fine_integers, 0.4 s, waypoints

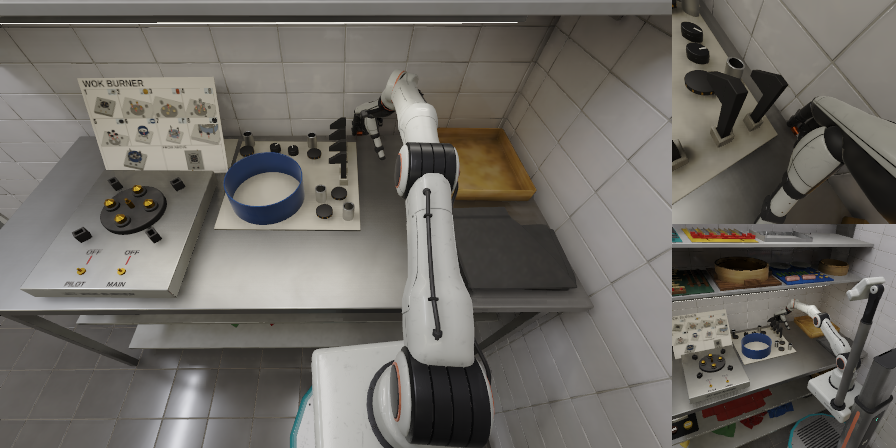R 908 -47 25, -3 -2 -100, 93 38 -4, 125, tips 19 -41 163, 22 148 176, 8 61 106, -14 57 94, -30 56 85. Base. Camera 17 149 711, 60 -6 -80, -10 -100 0
90810,-4700,2511,-17422,-25936,490,12456,1889,-4100,16349,2177,14822,17629,847,6149,10597,-1399,5691,9362,-2999,5567,8487,0,0,0

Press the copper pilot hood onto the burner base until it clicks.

90620,-6691,2511,-17383,-26518,606,12464,1905,-4040,16379,2139,14884,17570,847,6147,10587,-1429,5711,9282,-3012,5569,8487,4,-20,-1
